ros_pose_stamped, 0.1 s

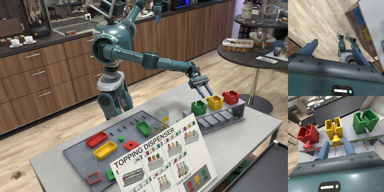R 650 -314 156, 50 -73 -47, -83 -56 0, 44. L 301 291 430, 0 0 -100, 0 -100 0, 110. Base. Camera 538 -1492 831, -18 85 -50, 98 18 -6
right_pose: {position: {x: 0.6497, y: -0.3137, z: 0.1563}, orientation: {x: 0.758, y: -0.402, z: 0.455, w: 0.239}}
right_gripper: {position: 0.0442}
left_pose: {position: {x: 0.3005, y: 0.2914, z: 0.4298}, orientation: {x: 1.000, y: 0.001, z: 0.000, w: 0.000}}
left_gripper: {position: 0.1100}
base: {forward: 0.0000, left: 0.0000, turn_left: 0.000}

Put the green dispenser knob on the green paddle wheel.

right_pose: {position: {x: 0.6326, y: -0.3133, z: 0.1938}, orientation: {x: 0.766, y: -0.414, z: 0.433, w: 0.232}}
left_pose: {position: {x: 0.3004, y: 0.2913, z: 0.4301}, orientation: {x: 1.000, y: 0.001, z: 0.000, w: 0.000}}
base: {forward: 0.0001, left: 0.0001, turn_left: 0.000}
